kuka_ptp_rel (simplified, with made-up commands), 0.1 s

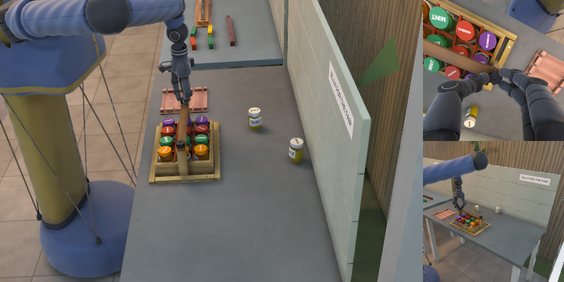R joints 110 31 -113 127 -70 6 58, 583 -91 158, -1 0 -100, -59 81 0, 19, tips 0 -20 176, 15 21 178, -15 22 178. Torso joints 695. Base. Camera 1213 -1734 1185, -25 78 -58, 96 27 -6

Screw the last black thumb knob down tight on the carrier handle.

PTP_REL {A1 -0.37, A2 0.27, A3 0.47, A4 0.12, A5 -0.40, A6 -0.10, A7 6.75}
GRIP(3.9)
